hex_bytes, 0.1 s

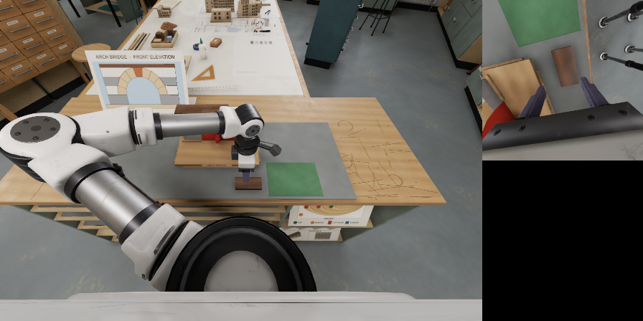R 16 535 339, 0 100 1, -1 1 -100, 68. Base. Head 0 55. Camera 634, 0 82 57, 100 0 0

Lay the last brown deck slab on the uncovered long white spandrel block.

826825855800800800624800800800800800
